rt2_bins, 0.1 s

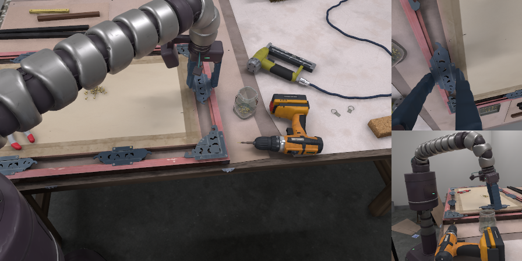R 774 0 876, 7 19 -98, -70 71 9, 65. Camera 82 -525 1697, 51 37 -78, 61 -79 3

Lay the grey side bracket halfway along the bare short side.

0 128 128 126 128 128 128 134
